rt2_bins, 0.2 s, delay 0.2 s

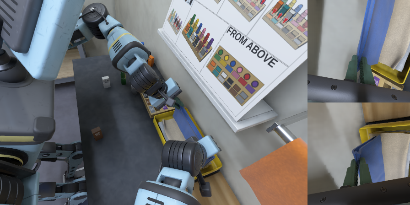R 625 -287 957, 70 14 -70, -71 0 -71, 7. L 621 -85 959, 69 -15 -71, -72 0 -70, 8. Base. Camera 348 -407 1440, 29 58 -77, 93 -35 9

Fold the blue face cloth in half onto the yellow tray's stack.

0 139 128 125 128 128 128 245 139 128 125 128 128 128 236 128 128 128
